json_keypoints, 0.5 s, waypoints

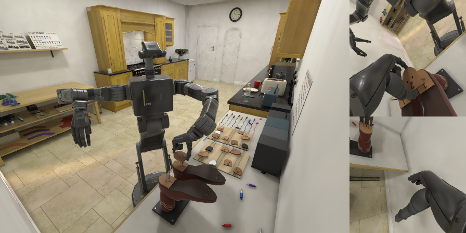R 300 -399 325, 0 0 -100, 100 1 0, 96, tips 15 -12 123, 21 106 124, 4 106 125, -13 107 122, -28 104 102. L 509 21 262, 10 -18 -98, 85 52 -1, 45, tips 16 -6 124, 15 -87 125, 6 -45 63, -10 -43 56, -22 -42 51. Base. Camera 1094 -216 778, -85 30 -44, 34 94 0
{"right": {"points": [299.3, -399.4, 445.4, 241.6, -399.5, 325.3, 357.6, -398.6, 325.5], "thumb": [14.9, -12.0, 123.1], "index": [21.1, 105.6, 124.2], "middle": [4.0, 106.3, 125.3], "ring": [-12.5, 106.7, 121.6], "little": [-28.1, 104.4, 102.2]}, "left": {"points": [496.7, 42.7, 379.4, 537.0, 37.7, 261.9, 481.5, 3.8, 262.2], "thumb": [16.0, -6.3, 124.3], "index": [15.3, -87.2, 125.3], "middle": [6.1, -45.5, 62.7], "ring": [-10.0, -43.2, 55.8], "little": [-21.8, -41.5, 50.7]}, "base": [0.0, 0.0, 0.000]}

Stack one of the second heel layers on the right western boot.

{"right": {"points": [299.2, -399.5, 445.4, 241.6, -399.7, 325.2, 357.6, -398.7, 325.6]}, "left": {"points": [495.8, 46.2, 373.2, 531.1, 33.9, 256.5, 488.3, 8.2, 256.9], "thumb": [15.1, -16.3, 124.3], "index": [15.9, -77.6, 125.3], "middle": [6.1, -45.5, 62.6], "ring": [-10.2, -43.4, 55.6], "little": [-21.4, -41.5, 50.7]}}
